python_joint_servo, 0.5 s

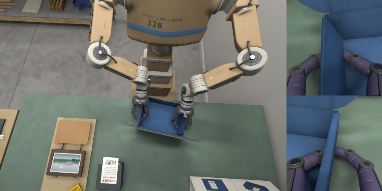R joints 82 7 -118 92 -54 -64 -99, 522 -112 23, 82 -2 -58, -3 -100 0, 3, tips 0 -13 144, 0 6 145. L joints 88 11 -120 87 -45 -46 -121, 555 130 25, 73 -1 -68, -14 -98 -14, 20, tips 0 22 144, 0 -15 145. Torso joints 531. Base. Camera 623 -84 824, -29 -2 -96, -7 100 1
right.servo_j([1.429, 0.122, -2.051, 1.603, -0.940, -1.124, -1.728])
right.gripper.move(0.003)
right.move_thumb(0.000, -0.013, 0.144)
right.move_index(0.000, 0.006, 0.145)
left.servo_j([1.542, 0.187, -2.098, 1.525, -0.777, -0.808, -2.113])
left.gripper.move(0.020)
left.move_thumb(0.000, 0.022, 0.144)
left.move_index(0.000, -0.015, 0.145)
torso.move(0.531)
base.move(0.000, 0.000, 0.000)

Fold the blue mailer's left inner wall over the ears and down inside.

right.servo_j([1.422, 0.116, -2.055, 1.593, -0.941, -1.131, -1.728])
right.gripper.move(0.000)
right.move_thumb(0.000, 0.007, 0.134)
right.move_index(0.000, -0.020, 0.130)
left.servo_j([1.553, 0.268, -2.124, 1.573, -0.629, -0.768, -2.162])
left.gripper.move(0.000)
left.move_thumb(0.000, 0.007, 0.140)
left.move_index(0.000, 0.006, 0.137)
